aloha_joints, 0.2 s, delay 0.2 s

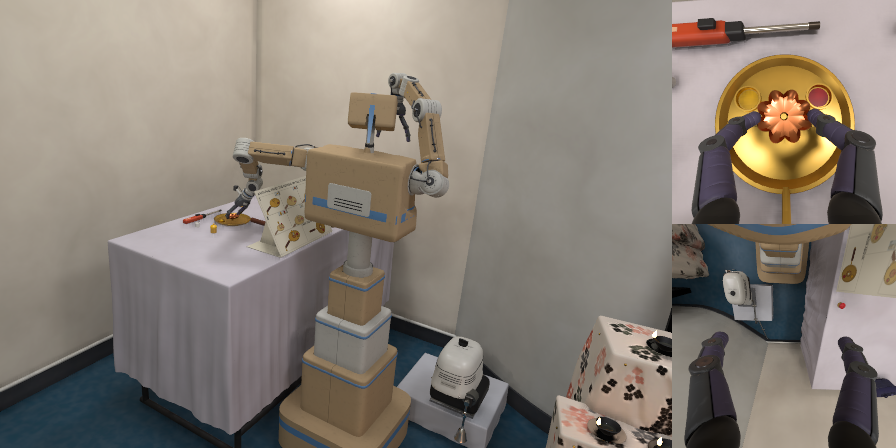R joints 160 -17 -131 49 17 105 157, 282 34 1421, 0 0 -100, 0 100 0, 126, tips 0 -74 146, 0 74 147. L joints 78 121 -118 104 -36 -36 -116, 53 765 944, 1 60 -80, 100 -2 0, 54, tips 0 36 146, 0 -35 146. Torso joints 601. Base. Camera -1725 -909 1765, 81 49 -33, 53 -84 6
[1.362, 2.111, -2.056, 1.808, -0.627, -0.632, -2.025, 0.43, 0.000, 0.036, 0.146, 0.000, -0.035, 0.146, 2.792, -0.304, -2.292, 0.863, 0.292, 1.833, 2.740, 1.00, 0.000, -0.074, 0.146, 0.000, 0.074, 0.147, 0.601, 0.000, 0.000, 0.000]

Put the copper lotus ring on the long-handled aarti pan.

[1.375, 2.091, -2.107, 1.788, -0.584, -0.634, -2.031, 0.32, 0.000, 0.031, 0.145, 0.000, -0.027, 0.145, 2.791, -0.304, -2.291, 0.857, 0.291, 1.837, 2.739, 1.00, 0.000, -0.074, 0.146, 0.000, 0.074, 0.147, 0.600, 0.000, 0.000, 0.000]
